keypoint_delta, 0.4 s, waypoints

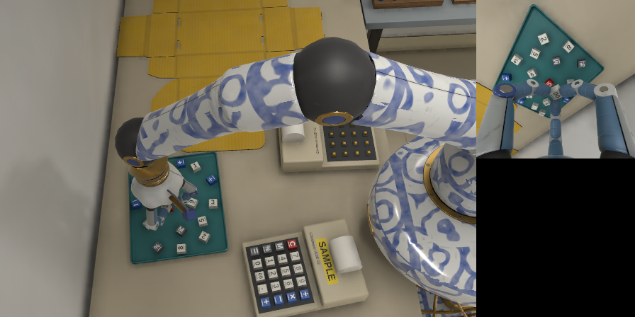R -179 887 376, -1 100 0, -97 -1 -24, 17, tips 0 -17 132, 13 7 132, -14 8 133. Base. Camera 974, -4 88 48, 100 4 0

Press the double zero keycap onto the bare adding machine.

R615465587490499490517500512t500504498i495497497m506496496 B500500500
